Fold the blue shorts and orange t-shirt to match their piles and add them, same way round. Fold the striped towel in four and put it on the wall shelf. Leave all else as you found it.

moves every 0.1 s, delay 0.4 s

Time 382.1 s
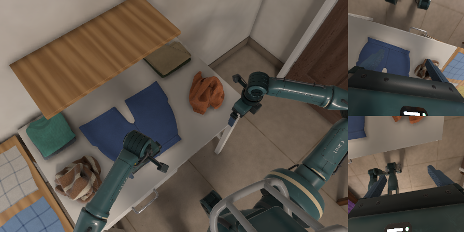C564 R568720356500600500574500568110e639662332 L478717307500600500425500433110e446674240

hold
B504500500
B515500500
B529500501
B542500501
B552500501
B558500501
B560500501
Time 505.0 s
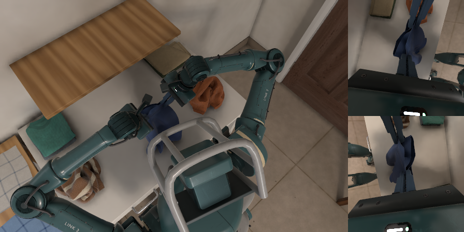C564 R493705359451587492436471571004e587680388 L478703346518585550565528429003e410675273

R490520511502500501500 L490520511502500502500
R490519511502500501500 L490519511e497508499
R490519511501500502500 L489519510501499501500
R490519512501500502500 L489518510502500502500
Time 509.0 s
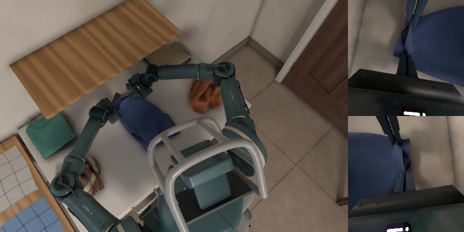C564 R452770405446584497438462569004e553706394 L437769390513582556562537431003e415712286

R500505499494500494500 L501504500493500494500
R500504500494500494500 L500504501494500494500
R499503500495500495508 L500503502495500495509
R499502501497500497500 L498502502
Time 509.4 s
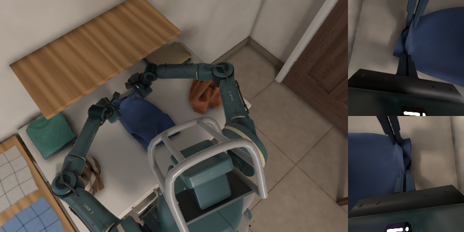C564 R452771405450586492437469571004e551707394 L437770390517584551564530429003e417713288

R498501502499500499510 L498501502499500499511
R497500503 L497500503
R496500503500500500521 L497499504500500500521
R496500504 L496499505
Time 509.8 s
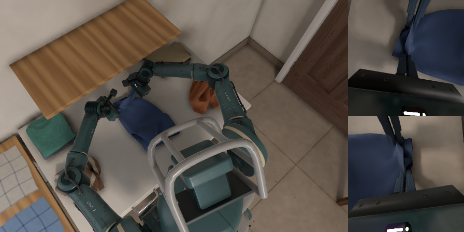C564 R452772405456589486435479573005e546708393 L436771391522586545566520428004e420714292

R496499504500500500522 L496499505500500500521
R496499504 L496499504
R497499503 L497499503
hold
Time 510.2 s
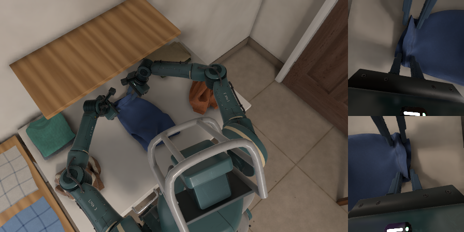C564 R450772406456589486435479573032e544708392 L435771393523586545566520427033e422714293

hold
hold
R502493500503500503500e508493503 L500493498503500503500
R505486499505500505504e518489505 L500486495506500506505
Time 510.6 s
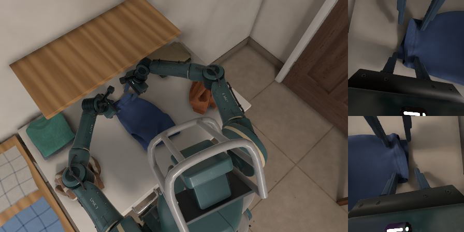C564 R449772408456589486435479573045e543708392 L434770394523587545566520427045e423714295

R509478497508500507500e527487506 L502478491508500507500
R513476494508500508506e531487506 L505475487508500507506
R517477492506500505500 L508477484506500505500
R520481490502500501508 L511482482502500502500
R522484489500500498500 L512484480498500500500e491482489
